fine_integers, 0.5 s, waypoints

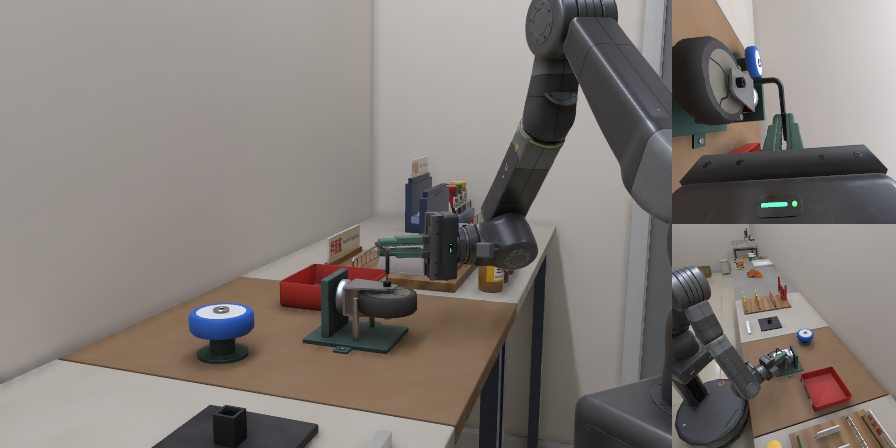R 603 119 145, 32 95 1, 0 -1 100, 6. Base. Camera -367 689 375, 88 -43 -17, -44 -90 -1
60346,11915,14481,3347,20432,20558,574,0,0,0

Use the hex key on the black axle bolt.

60437,12031,14134,3310,20445,20551,0,-5,11,0
